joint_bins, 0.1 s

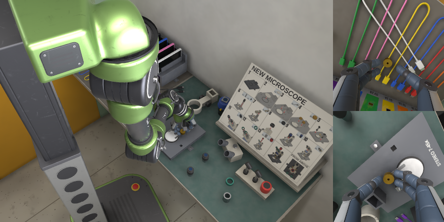R joints -50 5 68 -43 -63 -93, 394 48 771, 0 0 -100, -94 34 0, 24, tips 0 -21 145, 12 20 147, -12 20 147. L joints 59 12 58 -43 -60 -94, 254 641 770, 0 0 -100, -60 80 0, 33, tips 0 26 146, 12 -24 146, -12 -25 147. Torso joints 764. Base. Camera -59 -692 1991, 28 56 -78, 89 -45 0

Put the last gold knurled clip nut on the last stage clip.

128 130 125 128 123 135 31 128 127 128 128 128 128 128 128 128 128 128 128 128 128 128 67 128 128 128 128 128 128 128 128 128 128 128 128 128
